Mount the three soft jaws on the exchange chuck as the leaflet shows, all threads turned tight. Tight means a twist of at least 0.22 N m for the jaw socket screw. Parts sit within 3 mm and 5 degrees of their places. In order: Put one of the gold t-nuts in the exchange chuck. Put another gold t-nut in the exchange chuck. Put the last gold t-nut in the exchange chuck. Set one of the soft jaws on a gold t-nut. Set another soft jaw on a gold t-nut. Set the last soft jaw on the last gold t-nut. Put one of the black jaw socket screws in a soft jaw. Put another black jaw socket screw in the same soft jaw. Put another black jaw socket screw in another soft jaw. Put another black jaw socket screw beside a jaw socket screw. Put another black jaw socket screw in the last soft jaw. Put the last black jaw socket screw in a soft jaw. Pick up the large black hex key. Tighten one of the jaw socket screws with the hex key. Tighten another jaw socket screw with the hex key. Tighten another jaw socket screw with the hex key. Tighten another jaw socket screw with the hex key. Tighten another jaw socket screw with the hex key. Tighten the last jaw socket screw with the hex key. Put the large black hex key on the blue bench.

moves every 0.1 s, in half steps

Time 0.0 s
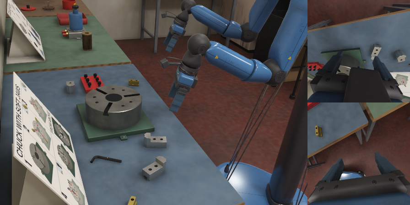C529 R526640650462592496493502600094e623609635 L526640503472596501500501400094e616611519

L500500500500500500460
L496502513492522503460
L490504531483556506460
L485504542477576507460
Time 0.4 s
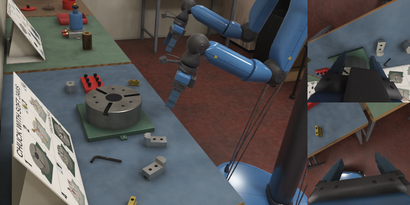C529 R526640650462592496493502600094e623609635 L524641507469595501472492404062e617611520

L483504544473582509470
L481504545471582510500
L483504544471580510500
L483506544471580510500
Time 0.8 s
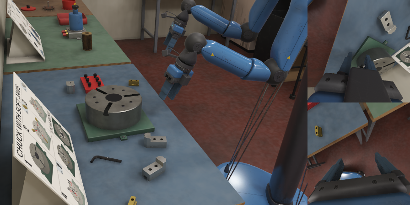C529 R526640650462592496493502600094e623609635 L520642517463593501424470442040e618611522

L483506544469580510500
L483504544467580508500
L483504544465580508500
L483506544465578510500
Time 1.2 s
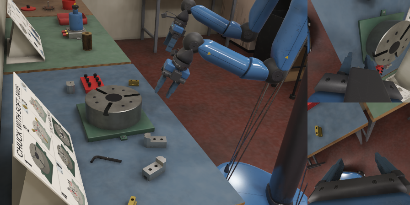C529 R526640650462592496493502600094e623609635 L516643527458591501410458506040e618611523

L483506544465576510500
L483504544463576509500
L483504544461576509500
L484504546459578509500
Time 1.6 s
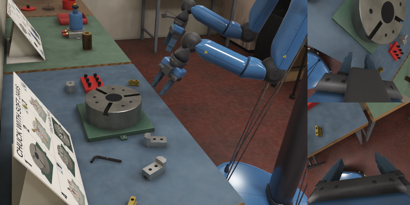C529 R526640650462592496493502600094e623609635 L513645536453588502429461559040e618611525

L483504544459576509500
L483504544459574511500
L483504544457574511500
L483504544455574510500
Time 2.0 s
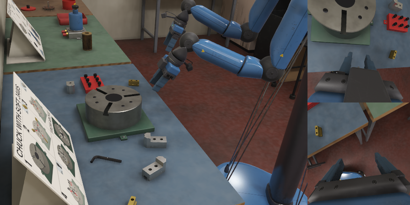C529 R526640650462592496493502600094e623609635 L508646547447585502485488598040e616611527

L483504544453572510500
L483506544453572510500
L483504544453572510500
L483504544451570510500
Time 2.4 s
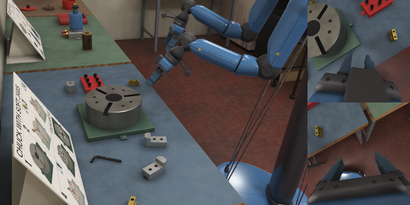C529 R526640650462592496493502600094e623609635 L505647557442581502538525589040e614610529

L485504544449568510500
L485504544449568510500
L483504544449568510500
L483504544447568509500
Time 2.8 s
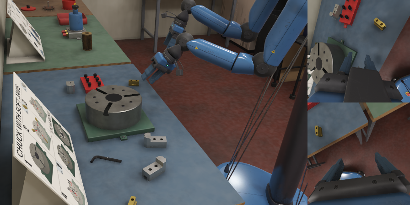C529 R526640650462592496493502600094e623609635 L501648567437577502571557542040e611609532

L483504544445566509500
L483504544445566511500
L485504544445564511500
L483504544443564511500
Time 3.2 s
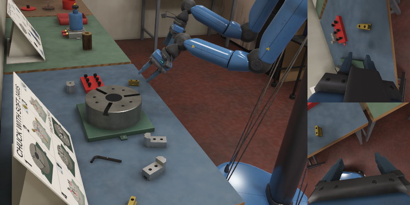C529 R526640650462592496493502600094e623609635 L498649576433574503573567485040e608608536

L483504544441562509500
L485504544441562509500
L485504544441562511500
L483504544439560512500
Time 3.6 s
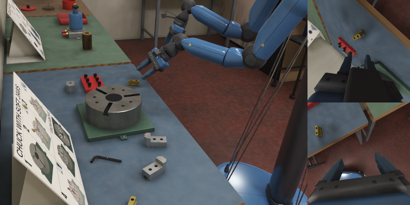C529 R526640650462592496493502600094e623609635 L494650586428570503546551428040e604605541

L483504544437558510500
L483502544437558510500
L485504544439556510500
L490504531455542508500
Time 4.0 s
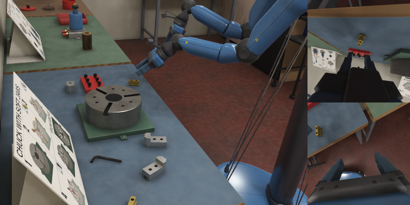C529 R526640650462592496493502600094e623609635 L490652596424565503501505400040e599602548

L496500515478520505500
hold
hold
hold
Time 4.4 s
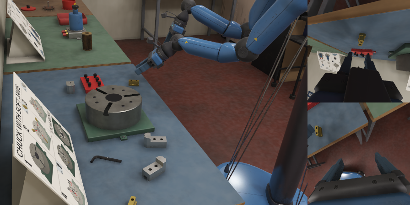C529 R526640650462592496493502600094e623609635 L490652597423564503496500400040e598601549

hold
hold
L492516499
L486532500
L484538498
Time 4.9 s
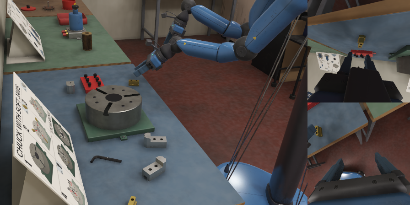C529 R526640650462592496493502600094e623609635 L488655597423564503496500400040e596600550

L484538498500498500500
L488534499
L492526501
L496514500
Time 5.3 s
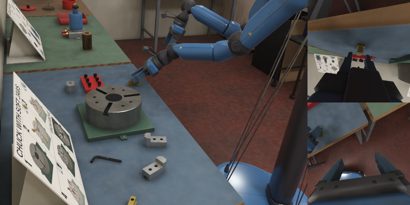C529 R525640650462592496493502600094e623609635 L485662597423564502497500400040e591596553

hold
hold
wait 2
L500500500500500500460
hold
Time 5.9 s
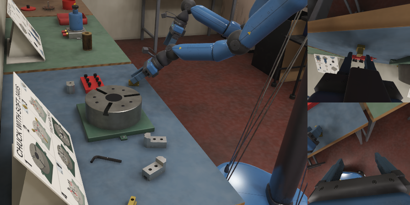C529 R526640650462592496493502600094e623609635 L485663597423564502497500400040e590596553

hold
hold
hold
hold
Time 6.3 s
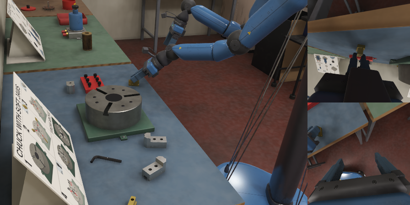C529 R526640650462592496493502600094e623609635 L485663597423564502497500400013e590596553

L500494500
L500474498
L501452494
L510444469500494500500
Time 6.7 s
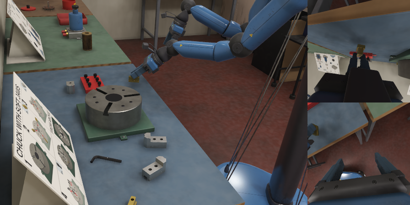C529 R525640650462592496493502600094e623609635 L485656596424564502497500400014e593598551

L518446435500488498500
L523456409500484498500
L527464394500482500500
L529470388500480500500
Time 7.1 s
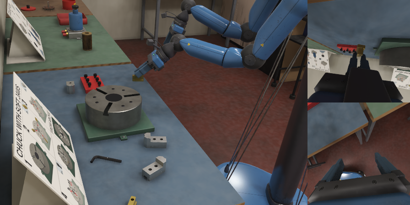C529 R526640650462592495493502600094e622609635 L490647575425566493509500400014e603605541

L528472386500480500500
L528470386500480500500
L528470386498478500500
L528470386498478502500
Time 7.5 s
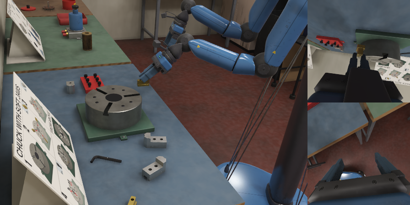C529 R526640650462592495493502600094e622609635 L497641551427566482524500403014e612609532

L529472390498480502500
L525476408498484502500
L518482431498486502500
L511488456
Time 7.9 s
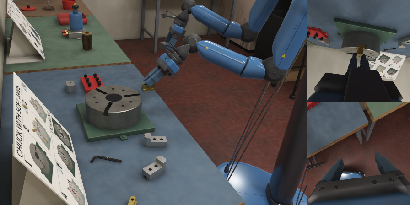C529 R526640650462592496493502600094e623609635 L501636534428565474534501406014e619611527

L505492475498496500500
L503494488
L501498494500498500500
hold
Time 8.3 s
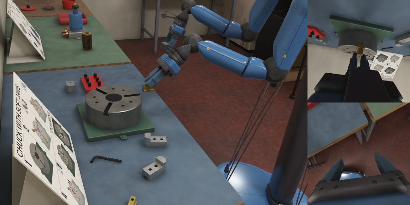C529 R526640650462592496493502600094e623609635 L502636530429565473536500407014e620611526

hold
hold
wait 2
L500512500
L500526500
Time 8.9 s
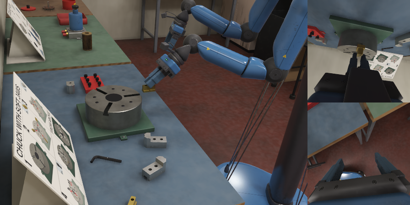C529 R526640650462592496493502600094e623609635 L502637530429565473536500407014e620611526

L500532502
L500530502
L500518502
L500504500
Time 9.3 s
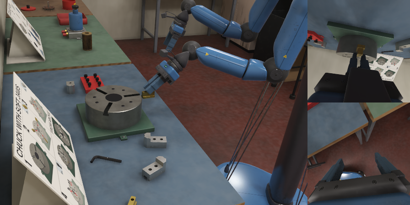C529 R526640650462592496493502600094e623609635 L502643530429565472536500407014e621611526

L492498497
L485498494
L479498491
L472498489
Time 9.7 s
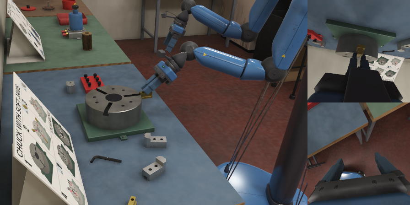C529 R526640650462592496493502600094e623609635 L499643529429565473536500407014e618611526

L462498485
L453498482
L453498482
L460498485
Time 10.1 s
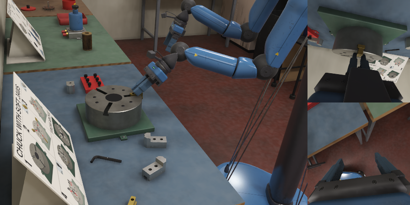C529 R526640650462592496493502600094e623609635 L489643525429565472536500407014e609609527

L472498489
L483498492
R502498500 L491498495
hold
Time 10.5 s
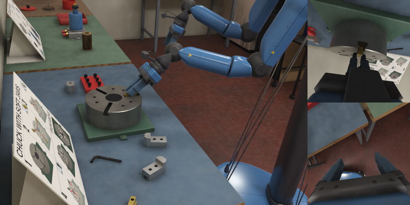C529 R526640650462592496493502600094e623609635 L484643524429565473536500407014e605608527

L498498498
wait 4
L498498498500500500526
hold
hold
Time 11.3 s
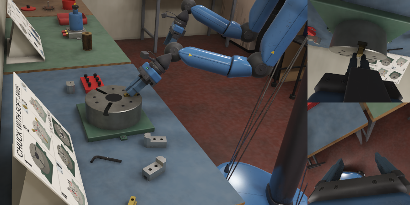C529 R526640650462592496493502600094e623609635 L484643523429565473536500407021e605608527

hold
hold
hold
R505484507502500504500 L506488503
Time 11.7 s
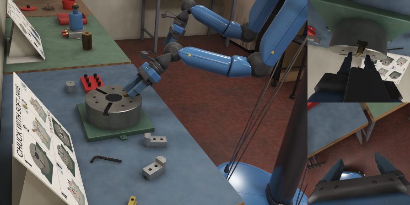C529 R526640650462592496493502600094e623609635 L484643523429565473536500407040e605608527

R510456519507502509500 L513466506
R516430530512504515500 L529458521500498502500
R521410538516506518500 L551466542500494500500
R523402541516506518500 L561482551500494500500
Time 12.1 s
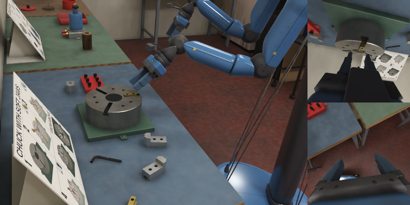C529 R528629655454589503495494600094e626610635 L489637527429565472537501407040e609609528

R521400544516506518500 L552494550500494500500
R519400544517504520500 L537502538500494500500
R519400544519504520500
R519400542519506520500 L500502502
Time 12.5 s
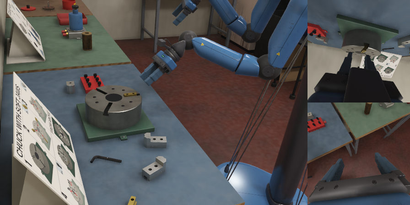C529 R534604666440578517501480598094e626610637 L499635536430564469541500409040e615610529

R521400540517506520500
R521408538514504518500
R518420534514504516500
R513444525510504513500
